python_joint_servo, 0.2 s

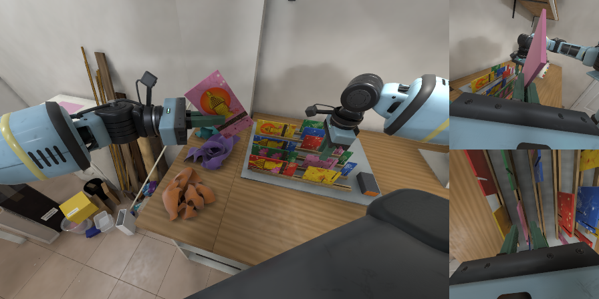R joints 96 82 -70 112 87 -90 -25, 419 -449 106, 0 0 -100, 82 -58 0, 26. L joints 118 22 -99 90 9 34 -101, 484 -122 280, -20 -98 -5, -98 20 0, 3. Torso joints 403. Base. Camera 190 -27 507, 64 -23 -73, -34 -94 0
right.servo_j([1.673, 1.427, -1.230, 1.961, 1.514, -1.570, -0.433])
right.gripper.move(0.026)
left.servo_j([2.067, 0.388, -1.734, 1.574, 0.155, 0.599, -1.767])
left.gripper.move(0.003)
torso.move(0.403)
base.move(0.000, 0.000, 0.000)

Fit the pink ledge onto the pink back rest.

right.servo_j([1.648, 1.424, -1.269, 1.962, 1.487, -1.514, -0.426])
left.servo_j([2.063, 0.388, -1.734, 1.572, 0.155, 0.600, -1.769])
left.gripper.move(0.000)
torso.move(0.404)
